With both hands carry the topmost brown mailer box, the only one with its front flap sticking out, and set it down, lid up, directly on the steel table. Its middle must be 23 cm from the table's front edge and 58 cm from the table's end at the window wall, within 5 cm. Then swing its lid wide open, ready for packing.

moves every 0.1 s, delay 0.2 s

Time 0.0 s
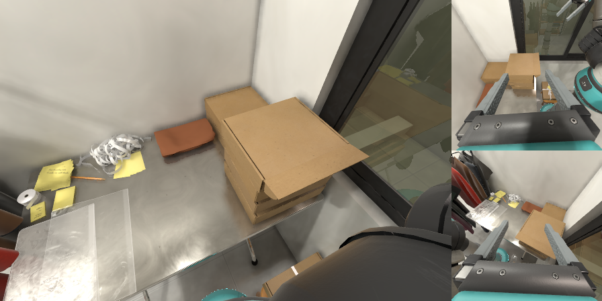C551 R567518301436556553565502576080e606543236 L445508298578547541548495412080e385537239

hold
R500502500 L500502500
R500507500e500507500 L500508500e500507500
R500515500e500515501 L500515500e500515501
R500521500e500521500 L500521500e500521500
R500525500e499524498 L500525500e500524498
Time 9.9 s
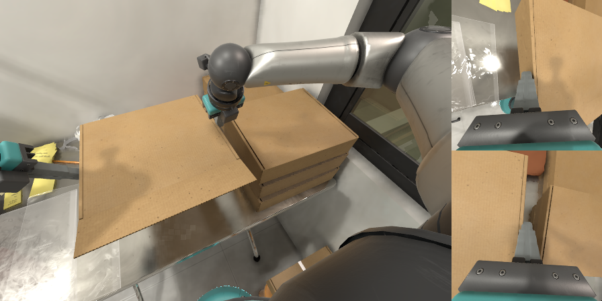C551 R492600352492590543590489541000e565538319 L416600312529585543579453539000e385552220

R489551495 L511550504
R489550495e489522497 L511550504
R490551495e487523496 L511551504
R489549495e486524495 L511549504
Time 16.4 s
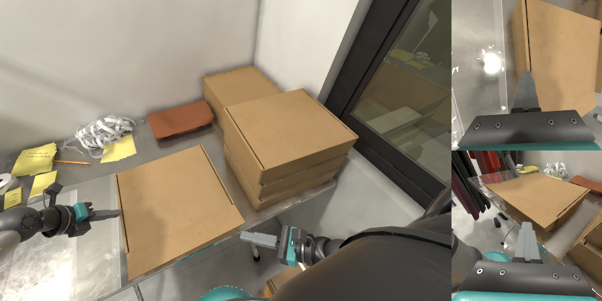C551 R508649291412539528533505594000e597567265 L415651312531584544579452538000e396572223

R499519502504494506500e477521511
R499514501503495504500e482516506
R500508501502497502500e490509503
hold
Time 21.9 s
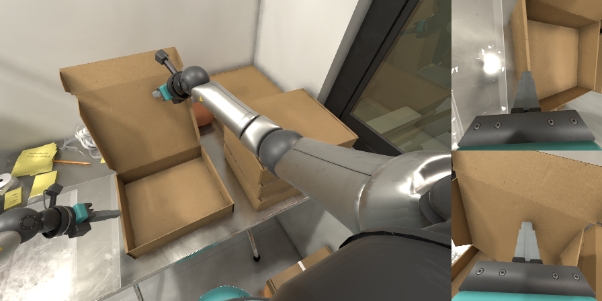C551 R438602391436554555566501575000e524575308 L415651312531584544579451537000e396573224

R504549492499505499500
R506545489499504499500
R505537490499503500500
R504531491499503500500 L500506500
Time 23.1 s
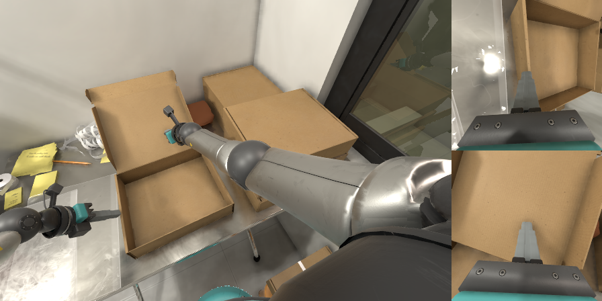C551 R440641387447559562576500565000e508575302 L415651312531584544579451537000e396573224

hold
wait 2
R499501502
hold
hold
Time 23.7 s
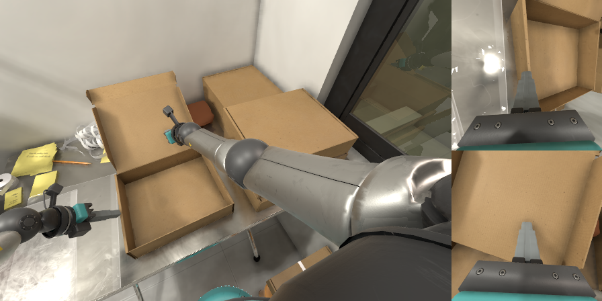C551 R440641387448559562576500565000e507574302 L415651312531584544579451537000e396573224

hold
R502491501500499500510e519509503 L499501499499500501510
R502489494499498499507e535514504 L498497499499500501507
R504492486498498499518e534513503 L498491500500500500516
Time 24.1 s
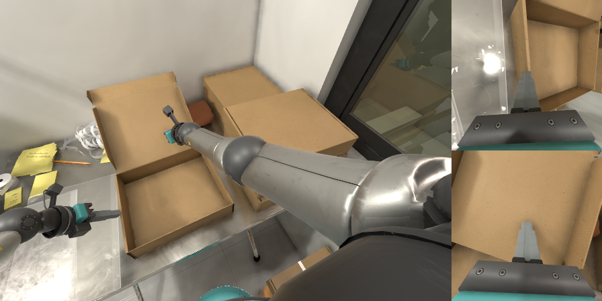C551 R440640388448559562576500565000e506573303 L415651312531584544579451537000e396573224

R507486483497498499500e533512500 L494486497
R510475482497497498500e537511500 L490480496
R512470480497496497523 L489477495500500500523
R515466475497496497500 L486474493
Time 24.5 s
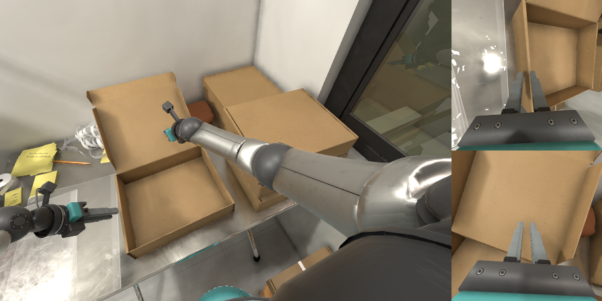C551 R443634382448562559575500567018e521579304 L413647311531584544579451537020e395571222

R517463471497496497531 L483473491500500500530
R518462469497495497500 L481473490
R518464470496495497528 L481474490500500500527
R516469474497496497500 L482478492
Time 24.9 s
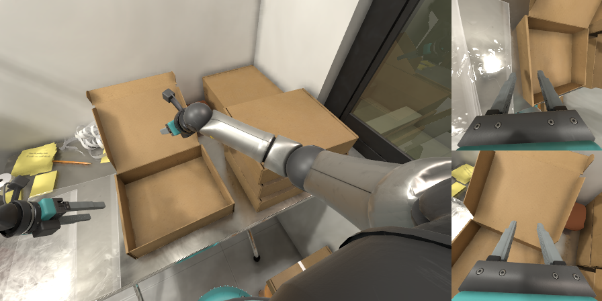C551 R450619371448567553571500570049e537581304 L406635307531584544579452538051e390564217

R513475479497497497517 L485483493500500500515
R509482485498497498500 L489488495
R506487490499498499500 L492492496
R502493494 L496496498
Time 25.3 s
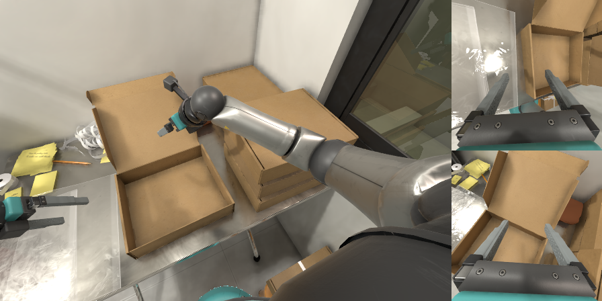C551 R457607361449572547568500574080e548578305 L398627304531584544579452538080e387558213

hold
hold
hold
hold
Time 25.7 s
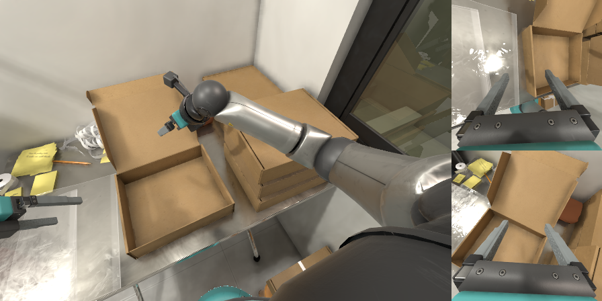C551 R458604358449572546567500575080e550577305 L397625303531584544579452538080e387556212

R500500500
hold
hold
hold
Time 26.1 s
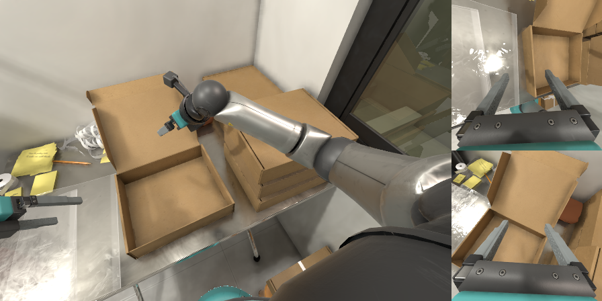C551 R458604358448572546567500575080e550577305 L397625303531584544579452538080e387556212

hold
hold
hold
hold
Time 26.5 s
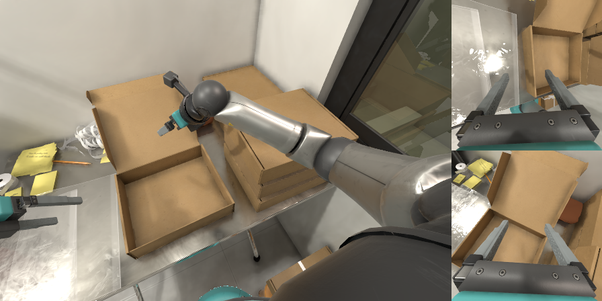C551 R458604358448572546567500575080e550577305 L397625303531584544579452538080e387556212

done
